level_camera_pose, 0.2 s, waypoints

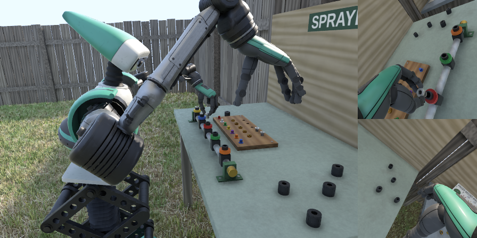R 179 129 516, 1 100 0, 99 -1 11, 96, tips 15 -12 123, 21 106 124, 4 106 125, -13 107 122, -28 104 102. L 121 331 1111, 1 100 0, -86 1 51, 14, tips 15 -30 124, 24 -61 125, 6 -59 126, -10 -41 59, -22 -40 54. Base. Camera 485, -1 31 95, 100 5 0
R545532379501600500599499511096t500500500i500500500m500500500r500500500l500500500 L530583528501600500414501551014t500500500i500500500m500500500r500500500l500500500 B500500500

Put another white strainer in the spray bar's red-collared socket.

L530583527500600499414500551000t500494499i500502499m500503499l501500501
